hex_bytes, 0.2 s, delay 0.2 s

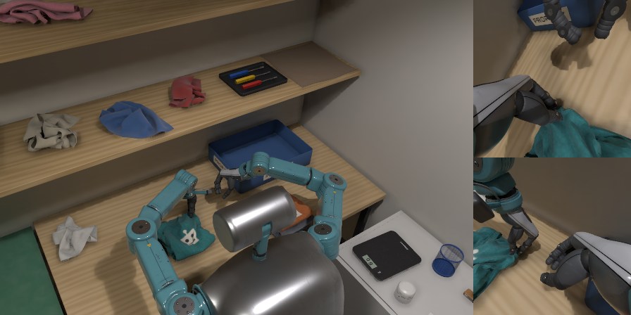R -12 1204 1187, -29 91 -28, -69 0 72, 18, tips 15 30 124, 21 63 125, 4 63 125. L -129 1276 1145, 4 96 -29, 10 -29 -95, 0, tips 15 -37 126, 21 -50 126, 8 -51 125. Base. Camera 1311, 3 65 76, 100 -4 0

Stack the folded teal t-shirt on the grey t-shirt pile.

800800800800800800D0980080080080080080080080080080080080080080080077A8028A17F27FB7977DF7F27927E9800800800
